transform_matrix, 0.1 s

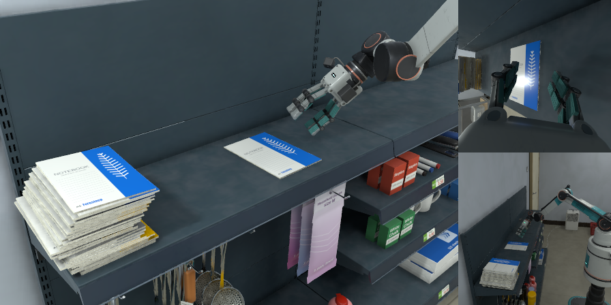R 791 -245 72, 40 59 -70, -16 -71 -69, 72. Camera 34 617 555, 69 -55 -46, -63 -78 0
matrix: 0.901 -0.162 0.401 0.791 -0.389 -0.709 0.588 -0.245 0.189 -0.686 -0.702 0.072; gripper: 0.072

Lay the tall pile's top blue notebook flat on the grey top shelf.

matrix: 0.900 -0.242 0.362 0.784 -0.418 -0.714 0.562 -0.253 0.122 -0.657 -0.744 0.091
